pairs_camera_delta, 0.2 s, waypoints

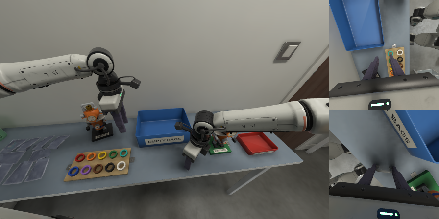R 123 240 512, -1 77 64, 65 -49 59, 60. L -173 67 466, 0 77 64, 12 64 -76, 40. Base. Head 13 40. Camera 529, 0 -77 -64

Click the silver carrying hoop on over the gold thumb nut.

R: position x=+0 y=-18 z=-15 grip=-12 | base forward=+0 left=+0 turn_left=+0.0
